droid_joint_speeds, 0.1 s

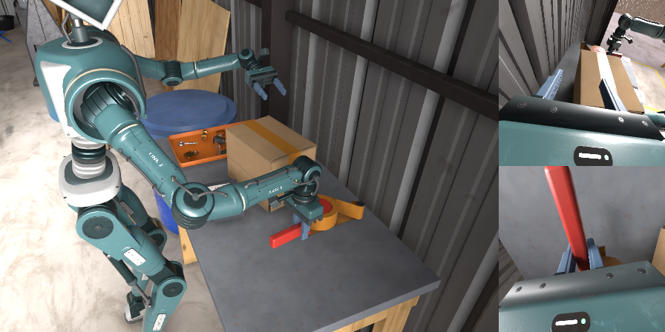R joints 35 54 -34 78 59 -91 -1, 473 -446 866, 0 -2 -100, -17 99 -2, 22. L joints 59 20 -41 60 108 -68 -67, 615 32 1069, 11 -93 -35, -99 -12 0, 70. Torso joints 455. Base. Camera 51 -1094 1609, 32 76 -56, 92 -39 -1

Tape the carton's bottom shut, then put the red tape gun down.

[0.00, 0.00, 0.00, 0.00, 0.00, 0.00, 0.00, 1.00, 0.00, 0.00, 0.00, 0.00, 0.00, 0.00, 0.00, 0.36, 0.000, 0.000, 0.000, 0.00]
